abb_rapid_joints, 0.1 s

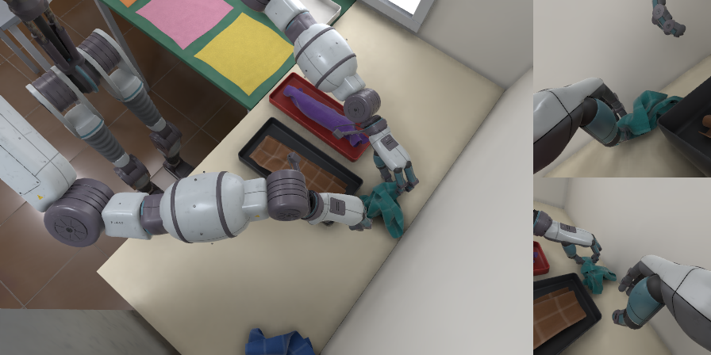R joints 50 9 -47 77 27 -59 14, 790 125 139, 11 7 -99, 84 52 13, 44, tips 21 26 153, 30 90 154, 5 91 154. L joints 38 37 -40 65 80 -7 -32, 856 340 36, 54 -16 -83, -80 22 -56, 23, tips 22 -36 154, 30 -79 155, 6 -80 154. Torso joints 569. Base. Camera 784 -165 1047, -21 27 -94, 78 63 0
T_ROB_R: MoveAbsJ [50.4,8.7,-47.5,77.4,27.0,-59.4,14.3], vmax, fine, tool0;
T_ROB_R: g_MoveTo 44.5;
T_ROB_R: Set_thumb [20.8,25.9,153.1];
T_ROB_R: Set_index [30.1,90.4,154.4];
T_ROB_R: Set_middle [5.3,91.2,154.3];
T_ROB_L: MoveAbsJ [37.7,37.4,-39.6,65.2,80.4,-7.1,-32.5], vmax, fine, tool0;
T_ROB_L: g_MoveTo 23.1;
T_ROB_L: Set_thumb [21.6,-35.9,153.5];
T_ROB_L: Set_index [29.6,-79.2,154.7];
T_ROB_L: Set_middle [6.0,-79.6,154.4];
Set_torso [569.3];
Set_base [0.0,0.0,0.0];

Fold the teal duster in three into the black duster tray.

T_ROB_R: g_MoveTo 44.9;
T_ROB_R: Set_thumb [20.9,26.5,153.1];
T_ROB_R: Set_index [30.0,91.1,154.4];
T_ROB_L: MoveAbsJ [37.4,37.4,-39.3,65.5,79.7,-7.1,-31.9], vmax, fine, tool0;
T_ROB_L: g_MoveTo 16.9;
T_ROB_L: Set_thumb [21.6,-39.9,152.5];
T_ROB_L: Set_index [29.5,-76.2,153.7];
T_ROB_L: Set_middle [6.0,-78.6,154.4];
Set_base [0.0,0.1,0.0];
